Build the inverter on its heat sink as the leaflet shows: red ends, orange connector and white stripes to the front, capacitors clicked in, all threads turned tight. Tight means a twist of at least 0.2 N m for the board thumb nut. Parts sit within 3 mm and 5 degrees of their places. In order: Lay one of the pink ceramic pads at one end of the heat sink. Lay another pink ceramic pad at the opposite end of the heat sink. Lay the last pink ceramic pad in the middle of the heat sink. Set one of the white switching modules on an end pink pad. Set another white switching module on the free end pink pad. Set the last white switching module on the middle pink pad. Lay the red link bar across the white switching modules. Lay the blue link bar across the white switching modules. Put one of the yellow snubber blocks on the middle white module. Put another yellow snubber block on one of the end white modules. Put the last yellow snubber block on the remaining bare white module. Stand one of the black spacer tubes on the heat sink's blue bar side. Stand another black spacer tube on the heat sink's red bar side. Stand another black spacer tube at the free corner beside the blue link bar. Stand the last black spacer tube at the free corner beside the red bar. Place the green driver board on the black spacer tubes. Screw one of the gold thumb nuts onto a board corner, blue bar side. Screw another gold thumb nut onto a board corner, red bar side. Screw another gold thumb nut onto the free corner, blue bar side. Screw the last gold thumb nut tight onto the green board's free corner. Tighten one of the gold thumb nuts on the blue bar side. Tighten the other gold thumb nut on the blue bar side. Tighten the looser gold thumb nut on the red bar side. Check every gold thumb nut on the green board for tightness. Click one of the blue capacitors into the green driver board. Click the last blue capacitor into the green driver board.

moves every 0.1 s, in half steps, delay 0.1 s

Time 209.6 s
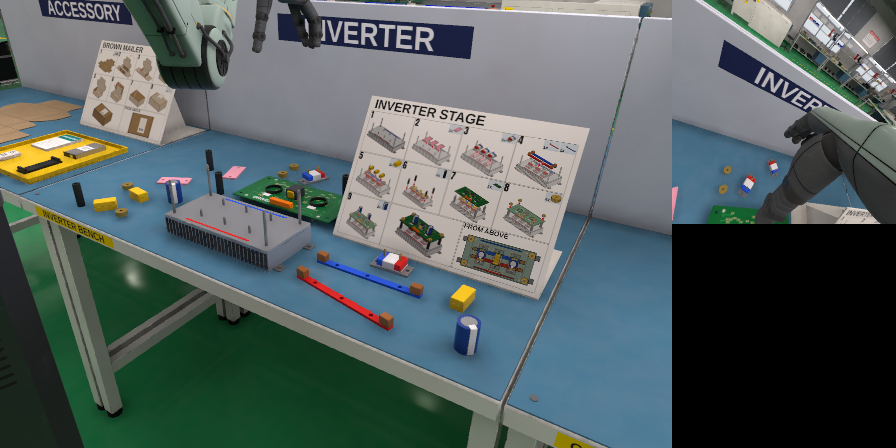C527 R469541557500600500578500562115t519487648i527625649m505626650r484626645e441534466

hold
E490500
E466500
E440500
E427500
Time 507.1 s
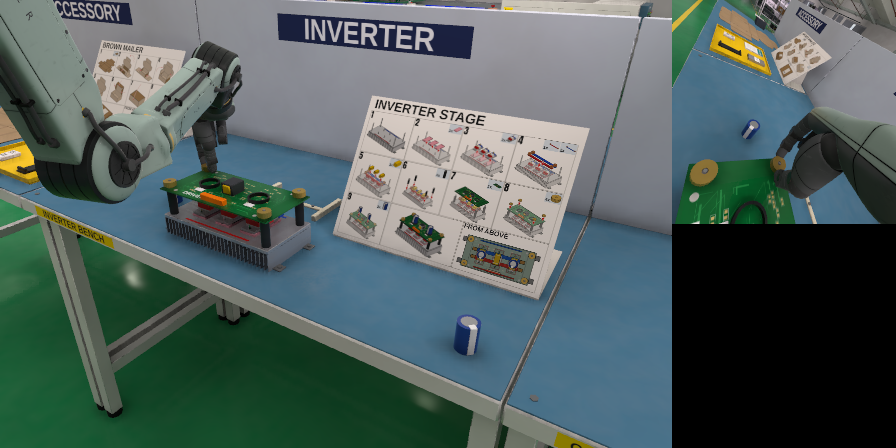C527 R430597509498600504471496596000t510542646i534570649m509553577r487551568e423554397

Rt517536483i494466481r500501499
Rt521533486i501468485m500501499
Rt523534486i503469486
Rt522528490i502476490m500501498r499501499
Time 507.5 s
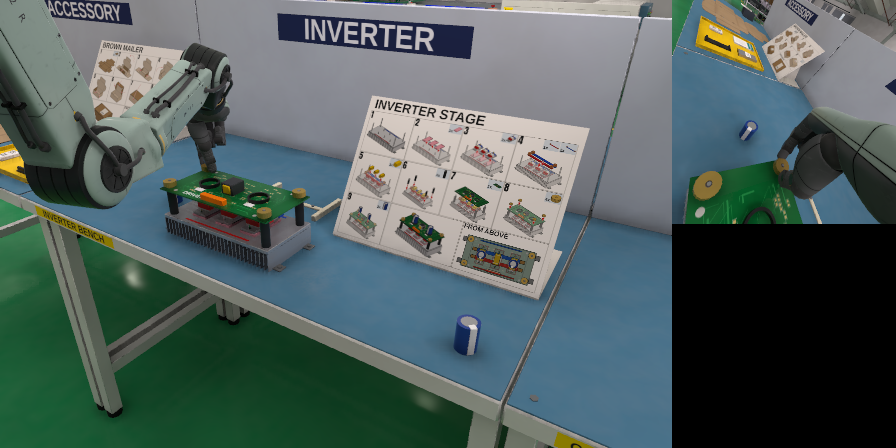C527 R429596509499600504474495596006t513538648i521573649m508554575r487552567e422555396

Rt517523492i503482493
R500500500500502500500t507521493i502483494
R502500499500508500500t502525491i503479492m500499501
R503500501500512500500t501528489i505474490r500499501
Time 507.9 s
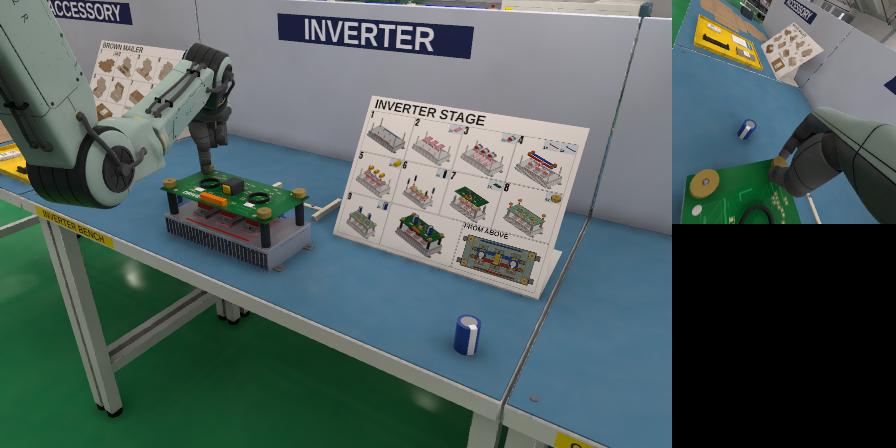C527 R430596509499600504477496597007t526538648i521575650m509555574r486553566e422555396

R501500502500512500500t500527490
R501500502500510500500t499520493i503481493m500500499r501500500
Rm500501500
Rt499524491i502477491
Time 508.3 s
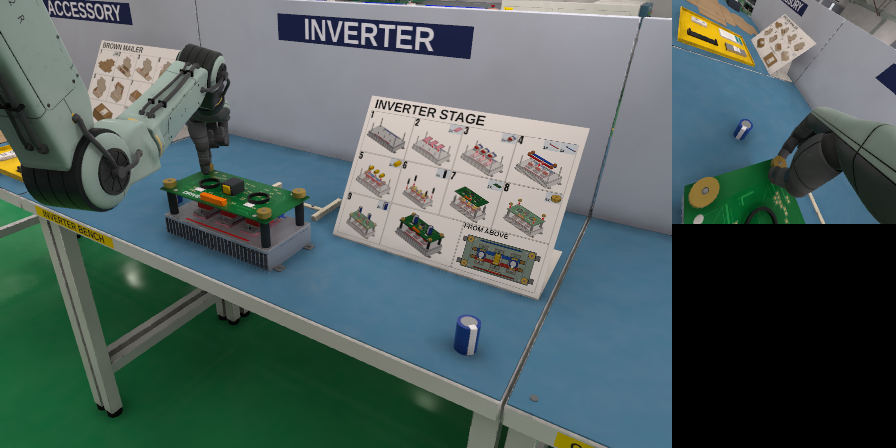C527 R430597509499600504483496598008t525538648i521574650m509554574r486552567e421555395

Rt501529489i505474489m500500501
Rt501533487i505470487r500500501
R500500500500510500500t502538483i507465483
R496500500500524500500t502535486i501468485
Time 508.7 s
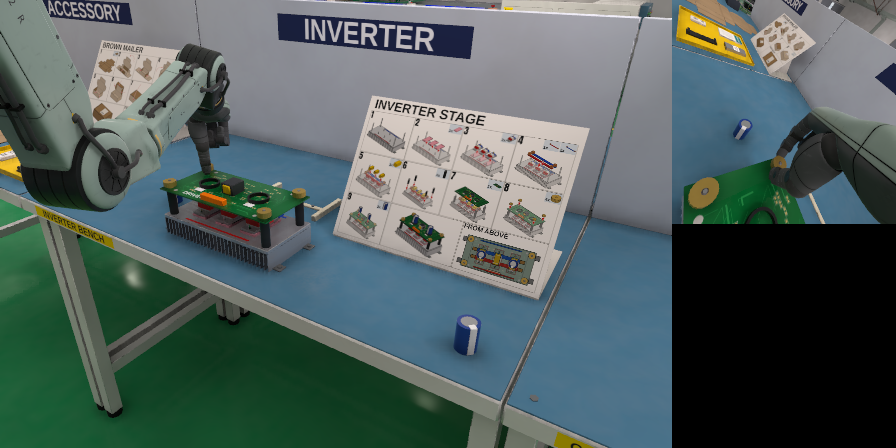C527 R430597509499600504486496599007t521538648i527574650m509554575r487552567e421555395

R496500500500534500500t506538483i501464482
R500500500500538500500t507540482
R501500502502530499500t507535485i505469486r500500499
R501500502502514499500t506528490i504476491m500501498r499501498
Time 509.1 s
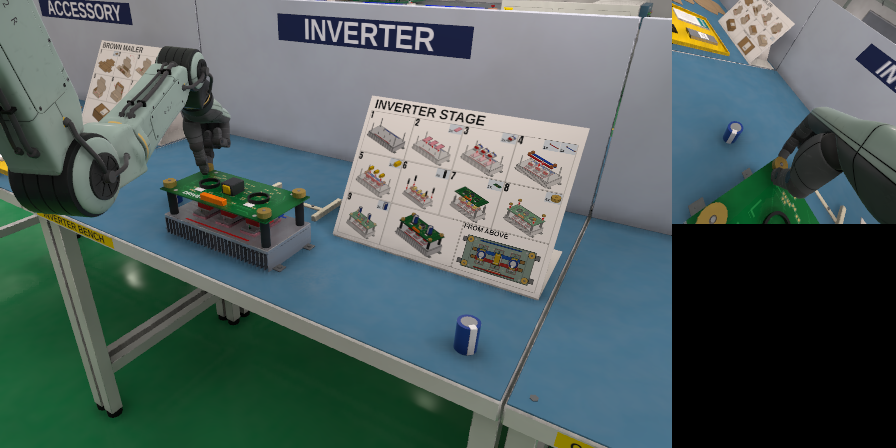C527 R429596509500600504511496599007t521538648i521574649m509554575r487552567e418556393

Rt505521493i503483494
Rt503520494m500500499
Rt503523492i502480493m500499501r500499500
R500500500500508500500t504529489i504474490r500499501
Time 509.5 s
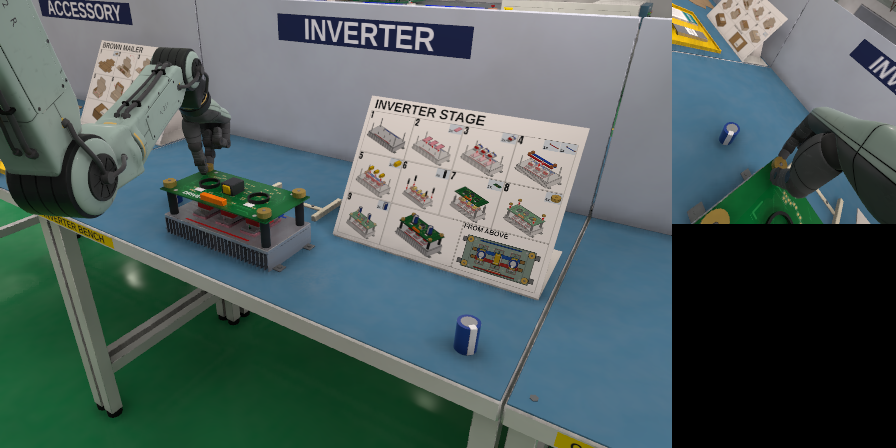C527 R429596509500600505513495599008t522537648i521574649m509555574r486552566e418556392

R502500499500524500500t504534486i505471487
R501500502500536500500t504532487
R501500502499538498500t503525491i502477491
R499500503501530497500t505529489i498474489
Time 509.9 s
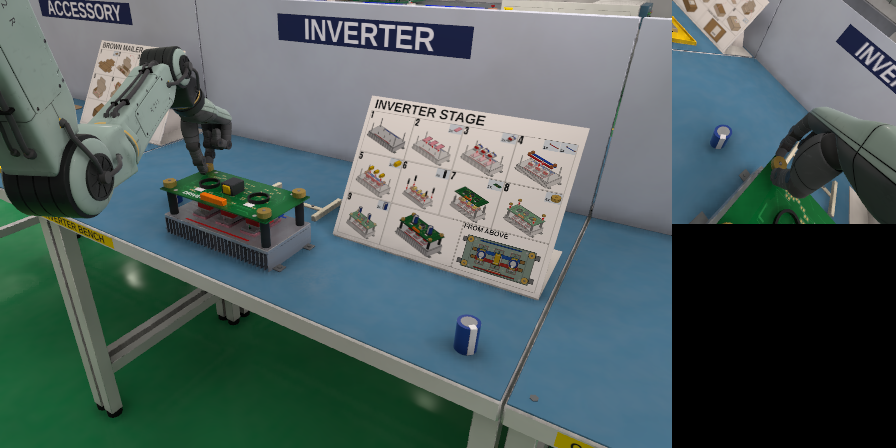C527 R430597509501600504535496594007t520538648i527574650m509554575r486552567e416556393

R499500503t507533487i499470487
Rt508537484i504467485m500500501
Rt508541481i506463482
hold
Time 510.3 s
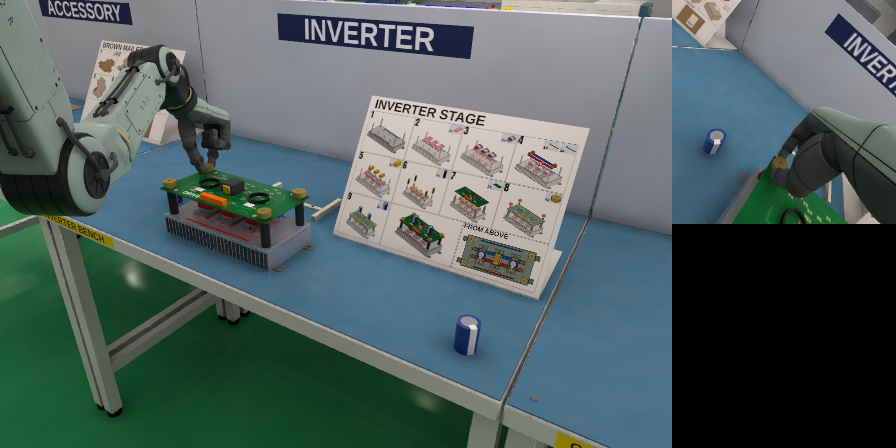C527 R430596509502600504541495591007t522538648i521574649m509554575r486552567e416556393

R501500502500508500500t505540481i507464482
R501500502500524500500t505540482
R501500502500536500500
R501500502500538500500
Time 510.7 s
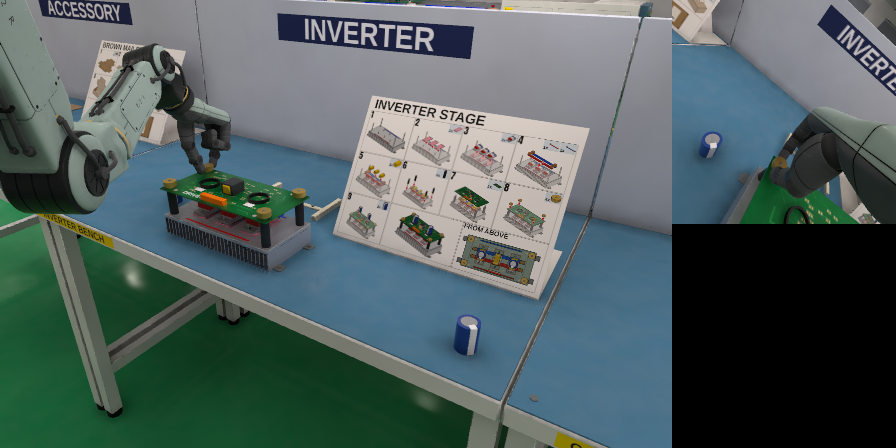C527 R430597509502600504555496583007t523538648i521574649m509554575r486552567e415556395

R501500502500530500500
hold
hold
hold
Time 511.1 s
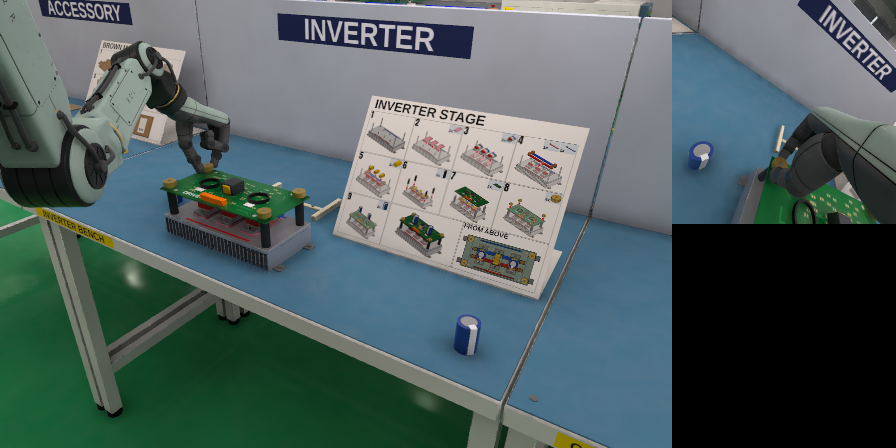C527 R429597509502600503566496575007t523538648i521574649m509554575r486552567e414555397

R503500501499516498500
R503500501499534498500t504540481
R501500502500538500500
R501500502500536500500
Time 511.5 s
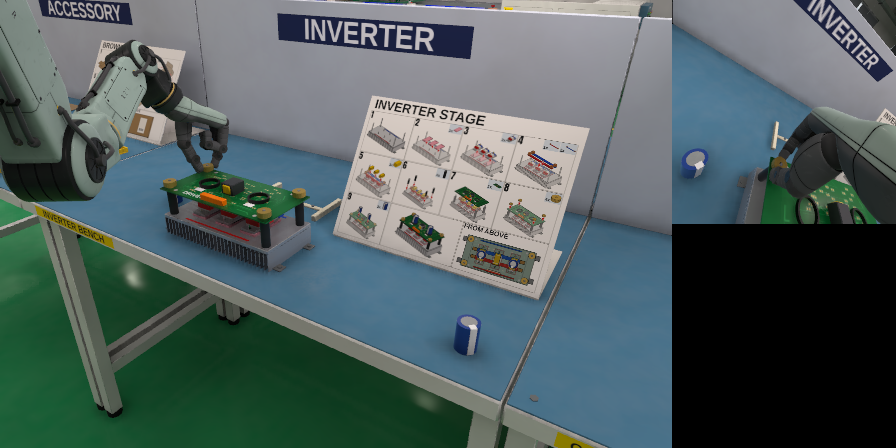C527 R429597509503600503579496561007t522538648i521574649m509554575r486552567e412554400

R503500501499522498500
R503500501499508498500
hold
hold
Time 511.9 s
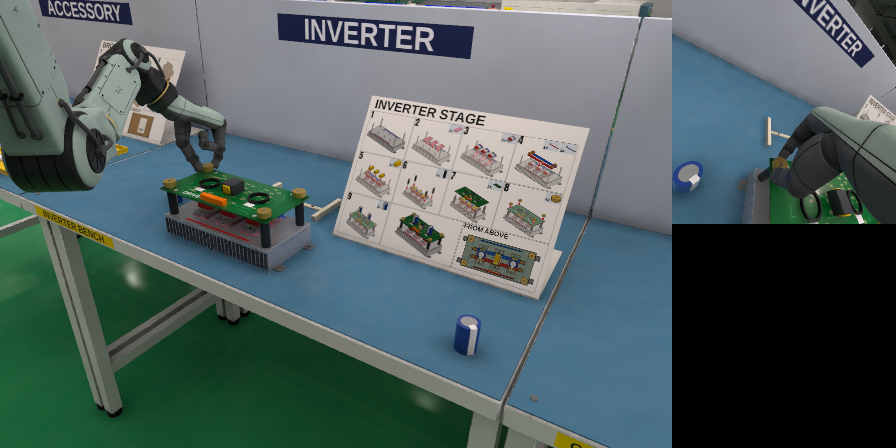C527 R429597509504600502585496553007t521538648i521574649m509554575r486552567e411553403

R504500498500516500500
R504500498500532500500
R503500501500538500500
R503500501499536498500
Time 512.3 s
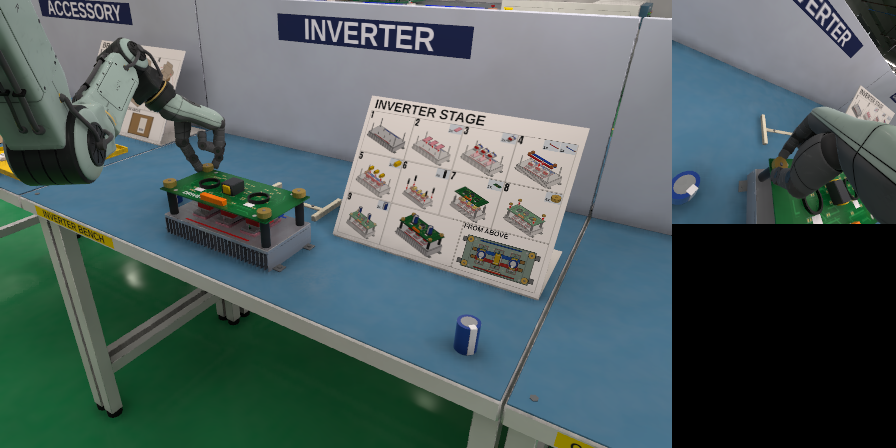C527 R429597509504600502593496536007t521538648i521574649m509554576r486552567e410551408

R504498498499522498500
hold
R504498500498502501500
hold
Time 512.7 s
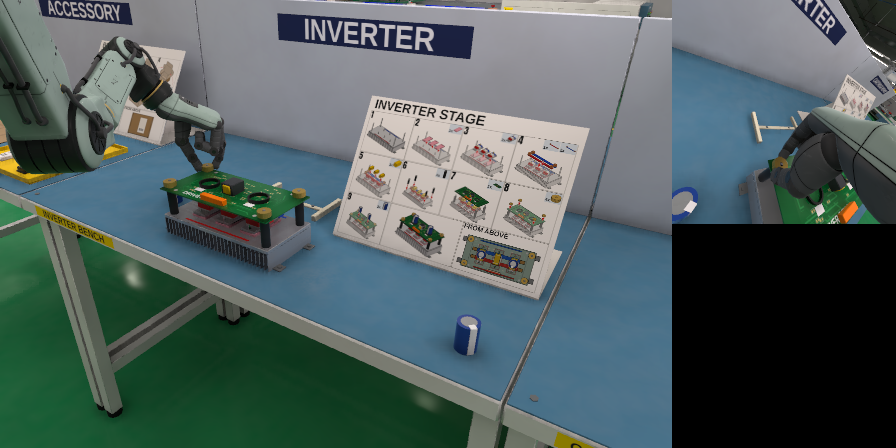C527 R429597509504600501596495526007t521538648i521574649m509554576r486552567e409549411

hold
R504500498500516500500
R504500498500532500500
R502500499500538500500
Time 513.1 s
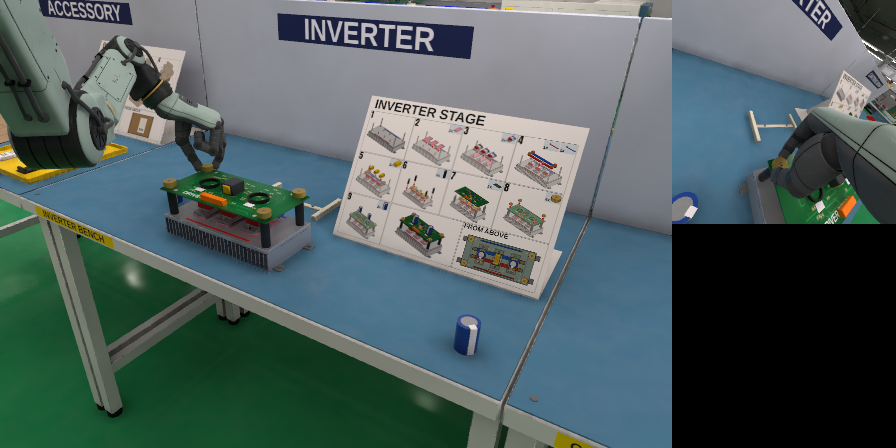C527 R429597509504600501599496515007t521538648i521574649m509554576r486552567e408547414

R502498499498538501500
R504498498497524499500
hold
hold
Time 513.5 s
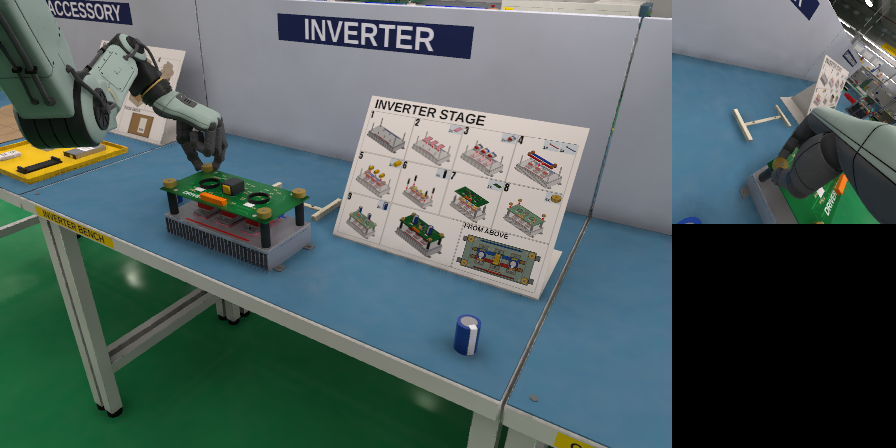C527 R429597509505600500600495497007t520538648i521574649m509554576r486552567e407544420

R504500498500516500500
R504500498500534500500
R504498498498540501500
R503498496498536501500
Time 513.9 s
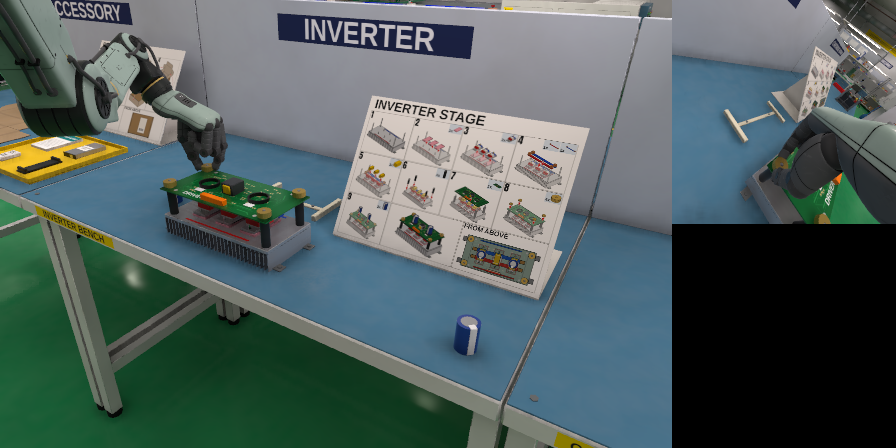C527 R429597509505600499597495477007t518538648i522574649m509554576r486552567e406539427

R503498496498522501500
hold
hold
R502498495500510500500
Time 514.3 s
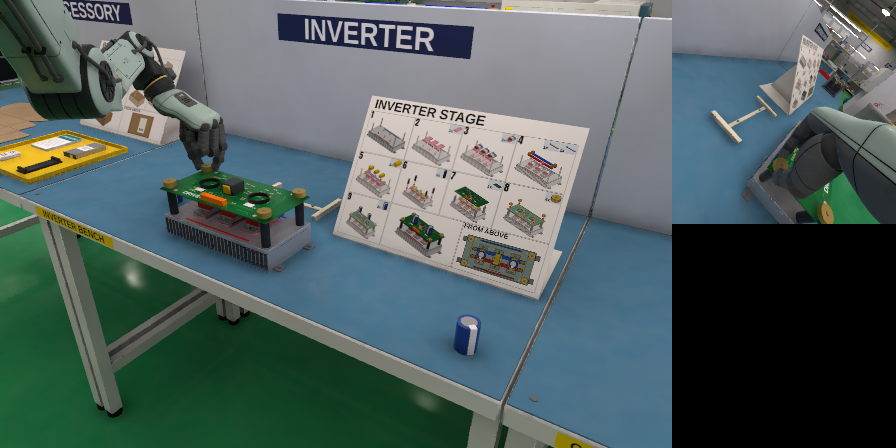C527 R429597509504600499595496468007t517538648i522574649m509554576r486552567e406537430

R502500495500520500500
R502500495498522501500
R502498495498520501500
R502498495498514501500t511540481
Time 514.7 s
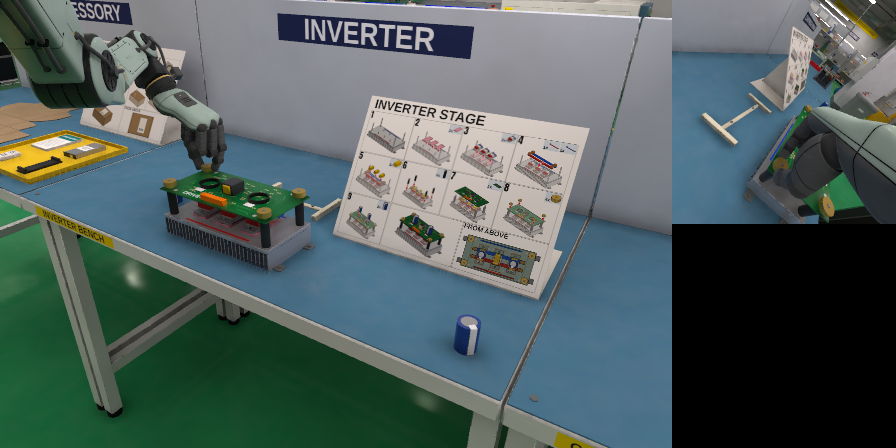C527 R429597510504600499589496455007t517538648i522574649m509554576r486552567e407533435

hold
hold
R501498497500500500500
hold
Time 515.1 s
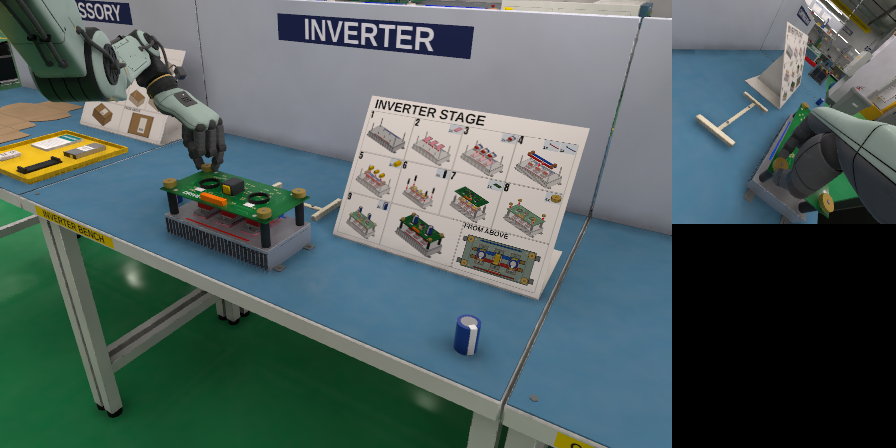C527 R429597510504600498588495453007t517538648i522574649m509554576r486552567e407532436

hold
hold
R500500500500500500500t512540481
hold
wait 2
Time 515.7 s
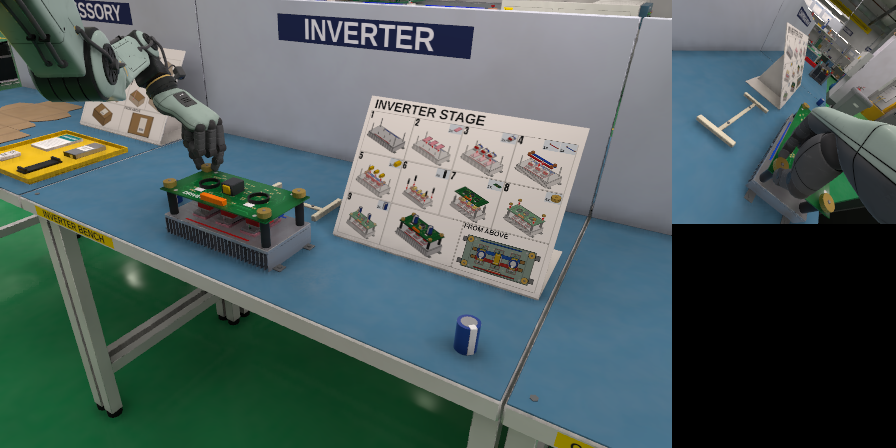C527 R429597510505600499588495453007t517538648i522574649m509554576r486552567e406532436

Rt512538483i506465484
R501498497t506519494i502482494
R502498495498502501500t500499500i500499500
R502498495i500501500
hold
Rt500501500i500501500
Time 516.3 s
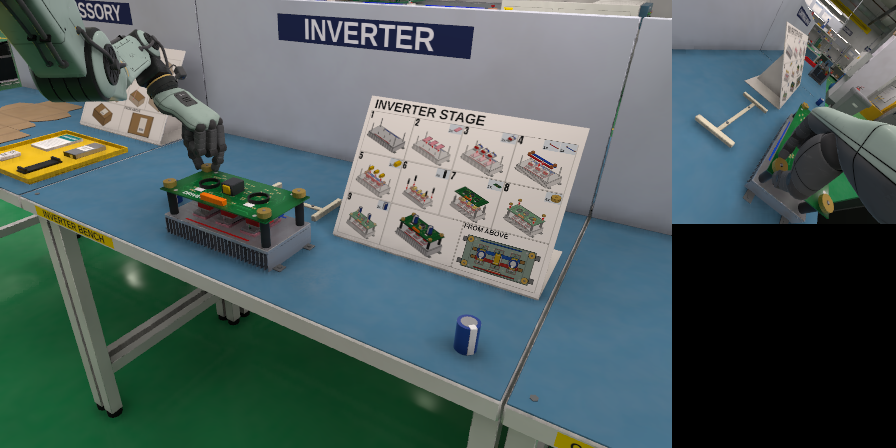C527 R429596509504600498588495453011t517535648i522575650m509554576r486552567e407532436

Ri500501500
Rt500496499i499506500m500500501r500499501
Rt502493500i499508500m500499506r500498506
Rt503493500m500498509r501497508
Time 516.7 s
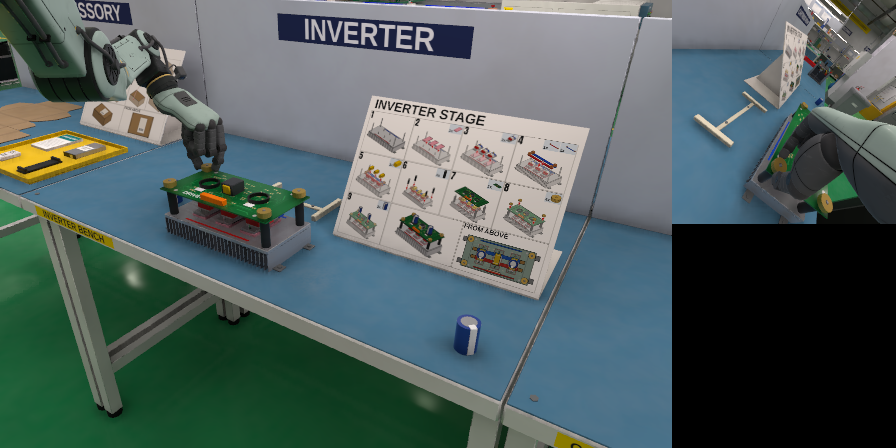C527 R429596509504600498588495453015t517533648i521579650m509554576r486551568e407532436

Rt502497500i499502500m499498509r501498508
Rm499500507r500499506
Rt500501500m500500503r500500504
Rm500500503
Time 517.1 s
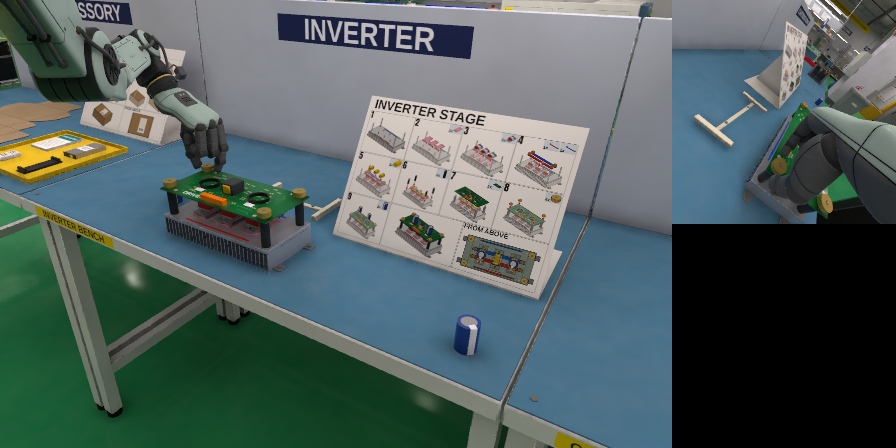C527 R429596509504600498588495453021t519528648i520584650m508552587r486548578e407532436

Rt500500501m500500502
Rr500500501
R500498500500484500500
R501498502500458500500
R502498499500442500500
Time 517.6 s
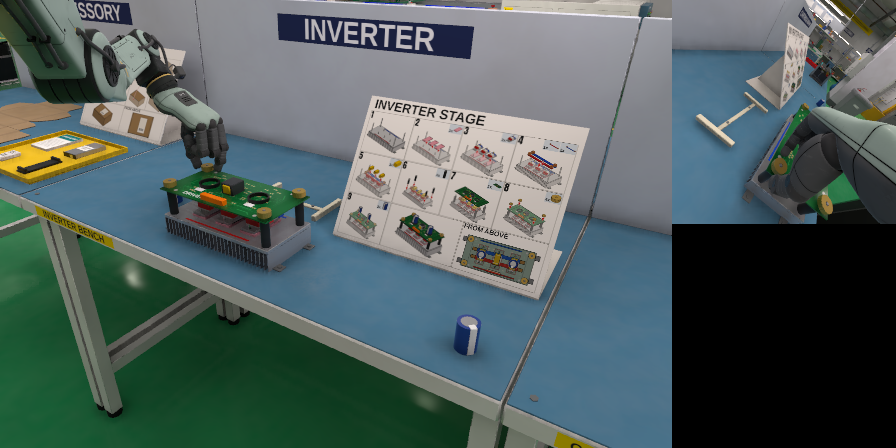C527 R429596509504600498592495461021t519528649i520584650m508552589r487548580e406536431

R502498499500438500500
R502500499500438500500
R502502499502438499500
R502502499502438499500
